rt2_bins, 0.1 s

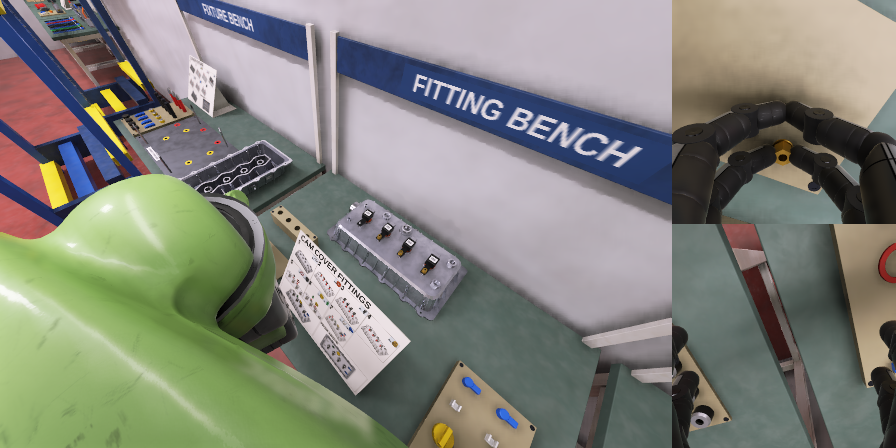R 147 -493 168, 0 0 -100, 42 91 0, 126, tips 18 -74 147, 18 74 147, -18 74 147, -18 -74 147. L 279 628 2, 0 0 -100, -27 96 0, 0, tips 18 6 144, 18 -5 143, -18 -12 146, -18 11 146. Base. Head 38 53. Camera 90 47 812, 47 37 -80, 61 -79 0

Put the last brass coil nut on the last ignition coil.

0 128 128 128 128 128 128 0 128 128 128 128 128 128 128 128 128 128 128 128 128 128 134 128 128 128 247 128 133 131 128 120 132 128 120 132 128 137 133 128 128 128 128 128
